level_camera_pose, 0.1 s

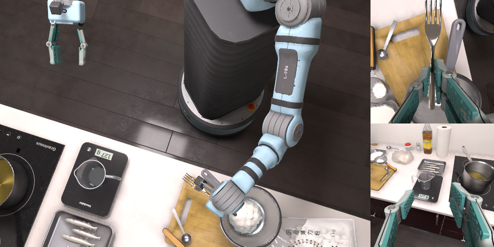R -315 859 395, -6 50 -87, -100 0 7, 60. L 94 1038 24, -2 100 0, 59 2 81, 8. Camera 1189, 0 97 24, 100 0 0
R421715349494550413400500507060 L524760256498600500559502581008

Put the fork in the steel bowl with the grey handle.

L536758248501600497567501574006
